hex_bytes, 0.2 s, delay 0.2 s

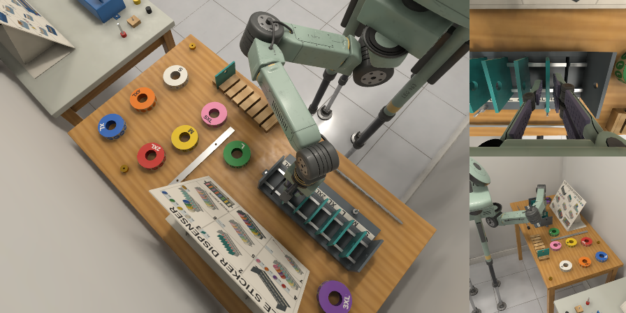R 150 827 195, -3 100 -2, -71 -1 70, 20. Base. Camera 904, -3 94 34, 100 3 0

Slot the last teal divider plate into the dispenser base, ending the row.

7B292A68F800800800D55800800800
